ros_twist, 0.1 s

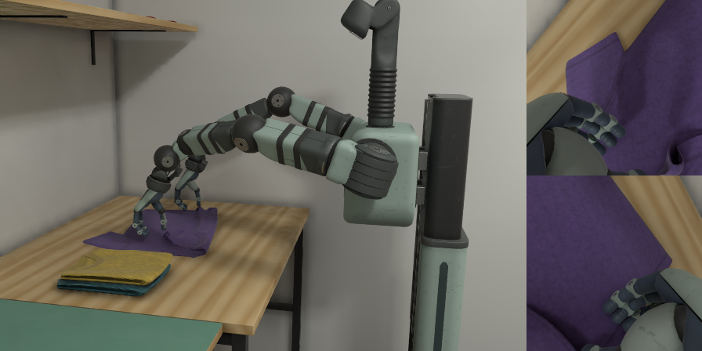R 634 -276 33, -32 -6 -95, 93 17 -33, 34, tips 13 16 104, 17 62 105, 3 62 105, -11 63 102. L 638 25 42, -29 -6 -96, -94 -16 30, 34, tips 13 -16 104, 18 -63 105, 4 -63 105, -11 -63 102. Base. Camera 67 1416 497, 19 -96 -20, -98 -20 2

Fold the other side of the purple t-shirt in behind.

right_twist: {linear: {x: 0.063, y: 0.017, z: 0.022}, angular: {x: 0.06, y: -0.33, z: 0.00}}
right_gripper: {position: 0.034}
right_thumb: {thumb_x: 0.000, thumb_y: 0.000, thumb_z: 0.000}
right_index: {index_x: 0.000, index_y: 0.000, index_z: 0.000}
right_middle: {middle_x: 0.000, middle_y: 0.000, middle_z: 0.000}
right_ring: {ring_x: 0.000, ring_y: 0.000, ring_z: 0.000}
left_twist: {linear: {x: 0.075, y: 0.032, z: 0.022}, angular: {x: 0.02, y: -0.30, z: -0.02}}
left_gripper: {position: 0.035}
left_thumb: {thumb_x: 0.000, thumb_y: 0.000, thumb_z: 0.000}
left_index: {index_x: 0.000, index_y: 0.000, index_z: 0.000}
left_middle: {middle_x: 0.000, middle_y: 0.000, middle_z: 0.000}
left_ring: {ring_x: 0.000, ring_y: 0.000, ring_z: 0.000}
cmd_vel: {linear: {x: 0.000, y: 0.000}, angular: {z: 0.00}}
